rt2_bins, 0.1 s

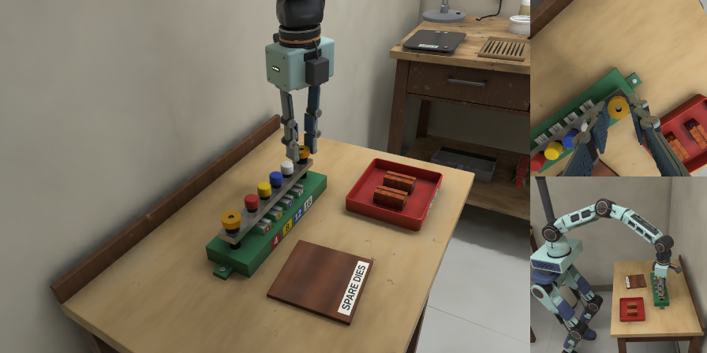R 679 -78 96, 0 0 -100, -5 -100 0, 28. Base. Camera 200 350 465, 67 -48 -56, -62 -78 -7

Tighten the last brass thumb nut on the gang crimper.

0 128 128 128 128 129 124 255 128 128 128
